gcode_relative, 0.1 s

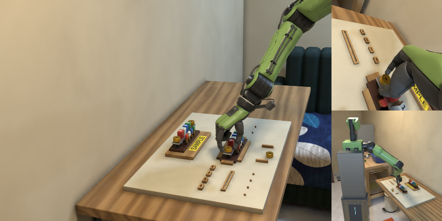R 275 -493 887, 1 -5 -100, 91 -42 3, 18, tips 15 24 124, 15 70 125, 7 44 74, -10 40 66. Base. Camera 1256 348 1491, -61 -71 -34, -75 66 -5

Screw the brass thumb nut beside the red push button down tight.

G91 G1 X-1.0 Y0.0 Z0.4 A-0.4 B0.0 C0.8 S18.3
